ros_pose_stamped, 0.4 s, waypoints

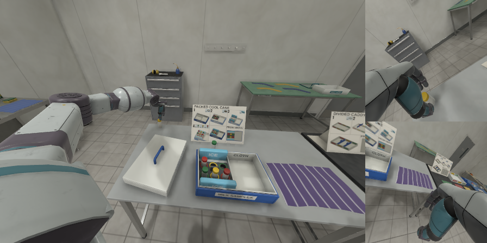R 460 -424 232, 1 0 -100, 100 0 1, 60, tips 22 18 153, 30 98 155, 6 98 155. L 742 767 150, -2 -1 -100, -84 -54 2, 51, tips 21 -22 153, 30 -93 155, 6 -94 155. Base. Head 39 34. Camera 151 56 698, 65 52 -56, 63 -78 0
right_pose: {position: {x: 0.4603, y: -0.4241, z: 0.2318}, orientation: {x: 0.707, y: 0.708, z: 0.003, w: 0.001}}
right_gripper: {position: 0.0602}
right_thumb: {thumb_x: 0.0217, thumb_y: 0.0177, thumb_z: 0.1535}
right_index: {index_x: 0.0297, index_y: 0.0984, index_z: 0.1549}
right_middle: {middle_x: 0.0059, middle_y: 0.0982, middle_z: 0.1545}
left_pose: {position: {x: 0.7420, y: 0.7674, z: 0.1496}, orientation: {x: 0.878, y: -0.479, z: -0.008, w: 0.008}}
left_gripper: {position: 0.0507}
left_thumb: {thumb_x: 0.0211, thumb_y: -0.0224, thumb_z: 0.1534}
left_index: {index_x: 0.0296, index_y: -0.0933, index_z: 0.1547}
left_middle: {middle_x: 0.0060, middle_y: -0.0936, middle_z: 0.1548}
base: {forward: 0.0000, left: 0.0000, turn_left: 0.000}
head: {pan: 0.678, tilt: 0.589}

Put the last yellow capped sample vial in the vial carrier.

right_pose: {position: {x: 0.4602, y: -0.4239, z: 0.2319}, orientation: {x: 0.707, y: 0.708, z: 0.003, w: 0.000}}
right_gripper: {position: 0.0596}
right_thumb: {thumb_x: 0.0217, thumb_y: 0.0179, thumb_z: 0.1534}
right_index: {index_x: 0.0297, index_y: 0.0987, index_z: 0.1549}
right_middle: {middle_x: 0.0059, middle_y: 0.0985, middle_z: 0.1545}
left_pose: {position: {x: 0.7510, y: 0.8094, z: 0.1377}, orientation: {x: 0.878, y: -0.479, z: -0.006, w: 0.004}}
left_gripper: {position: 0.0505}
left_thumb: {thumb_x: 0.0209, thumb_y: -0.0224, thumb_z: 0.1534}
left_index: {index_x: 0.0295, index_y: -0.0927, index_z: 0.1547}
left_middle: {middle_x: 0.0060, middle_y: -0.0941, middle_z: 0.1549}
base: {forward: -0.0001, left: 0.0000, turn_left: 0.000}
